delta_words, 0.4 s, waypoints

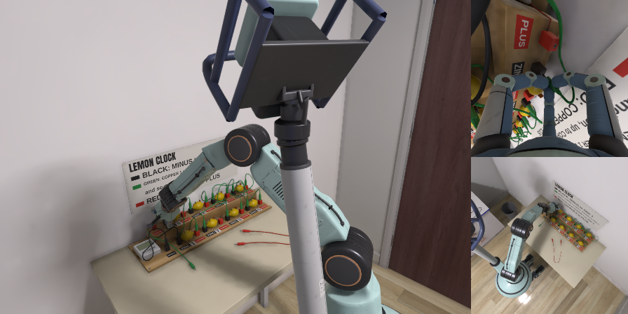R -317 598 993, -36 67 65, -33 -74 58, 8, tips 0 -11 131, 11 6 132, -11 6 133. Base. Camera 697, -1 34 94, 100 4 0

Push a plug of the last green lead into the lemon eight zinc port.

R down 4 tipaway 0 close 8t499500500i485496489m516499489 B500500500
